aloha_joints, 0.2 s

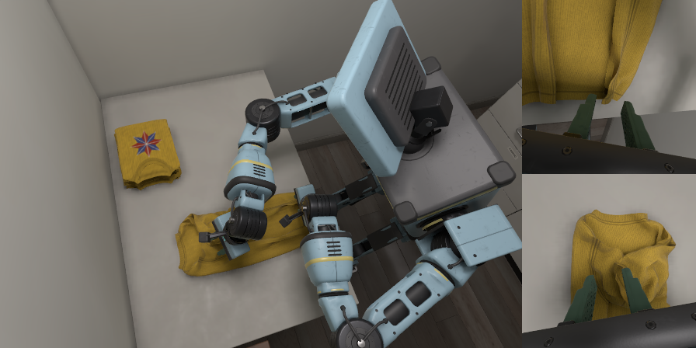R joints 116 0 -83 72 62 -94 57, 606 33 87, 34 -11 -93, 18 -97 18, 35. L joints 116 25 -91 128 82 -66 105, 332 -28 67, -7 -42 -91, 3 -91 41, 35. Torso joints 337. Base. Camera 646 291 1053, -21 -40 -89, -95 30 8
[2.025, 0.433, -1.590, 2.236, 1.433, -1.144, 1.825, 0.32, 2.028, 0.007, -1.450, 1.257, 1.075, -1.643, 1.000, 0.32, 0.337, 0.000, 0.000, 0.000]

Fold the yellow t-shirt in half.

[2.050, 0.433, -1.582, 2.229, 1.487, -1.174, 1.722, 0.38, 2.026, 0.102, -1.417, 1.385, 1.114, -1.653, 0.953, 0.39, 0.337, 0.000, 0.000, 0.000]
